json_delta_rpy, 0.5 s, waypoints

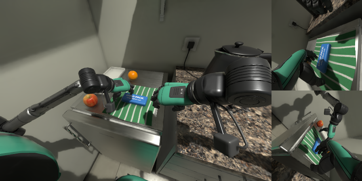R 397 3 979, 40 -1 -92, 3 100 0, 44, tips 15 17 124, 21 76 126, 4 76 125, -12 77 122, -28 79 109. L 454 216 926, 28 25 -93, -77 64 -6, 76, tips 15 -1 125, 21 -92 125, 4 -92 125, -13 -93 122, -28 -94 107. Base. Camera 159 29 1262, 70 27 -66, 32 -95 -5

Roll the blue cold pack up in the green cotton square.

{"right": {"position": {"x": -8.4, "y": 48.4, "z": -28.1}, "rotation": {"roll": 0.1, "pitch": -3.9, "yaw": 0.5}, "thumb": {"thumb_x": 0.0, "thumb_y": -0.1, "thumb_z": 0.0}, "index": {"index_x": 0.0, "index_y": -0.4, "index_z": 0.0}, "middle": {"middle_x": 0.0, "middle_y": 0.3, "middle_z": 0.0}, "ring": {"ring_x": 0.0, "ring_y": -0.2, "ring_z": 0.0}, "little": {"little_x": 0.1, "little_y": -0.2, "little_z": 0.0}}, "left": {"position": {"x": -42.9, "y": 38.7, "z": 2.7}, "rotation": {"roll": 5.1, "pitch": -2.8, "yaw": -31.1}, "grip": 0.79, "thumb": {"thumb_x": 0.1, "thumb_y": 0.4, "thumb_z": 0.0}, "index": {"index_x": 0.0, "index_y": -0.2, "index_z": -0.1}, "middle": {"middle_x": 0.0, "middle_y": -0.2, "middle_z": 0.0}, "ring": {"ring_x": 0.0, "ring_y": 0.4, "ring_z": 0.0}, "little": {"little_x": -0.3, "little_y": 0.1, "little_z": 0.5}}, "base": {"forward": 0.1, "left": -0.2, "turn_left": 0.0}}
